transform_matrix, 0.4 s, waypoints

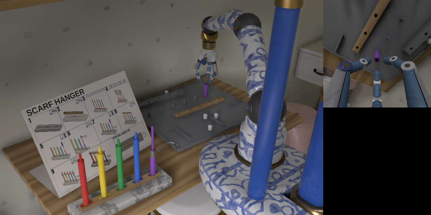R 608 -270 105, 0 0 -100, 100 9 0, 33, tips 0 -24 147, 22 13 147, -21 12 146. Base. Camera -531 822 834, 70 -51 -49, -59 -81 0
matrix: -0.091 0.996 0.001 0.608 0.996 0.091 0.000 -0.270 0.000 0.001 -1.000 0.105; gripper: 0.033; thumb: 0.000 -0.024 0.147; index: 0.022 0.013 0.147; middle: -0.021 0.012 0.146
base: 0.000 0.000 0.000

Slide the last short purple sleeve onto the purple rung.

matrix: -0.091 0.996 0.001 0.609 0.996 0.091 -0.001 -0.270 -0.001 0.001 -1.000 0.081; gripper: 0.028; thumb: 0.000 -0.021 0.147; index: 0.018 0.011 0.146; middle: -0.019 0.011 0.146
